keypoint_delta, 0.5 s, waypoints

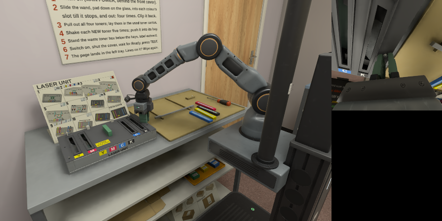R -122 422 853, 0 100 1, 35 -1 94, 11. Base. Camera 495, -1 40 91, 100 4 0

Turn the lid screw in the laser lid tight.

R497500518532500507466500491 B500500500
